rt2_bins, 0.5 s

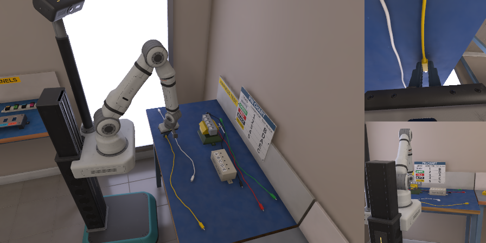R 351 149 18, -18 33 -93, -94 -34 7, 10. Base. Camera 274 -946 1047, 12 75 -64, 99 -15 2

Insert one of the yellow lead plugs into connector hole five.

0 138 125 173 73 108 155 255 128 128 128
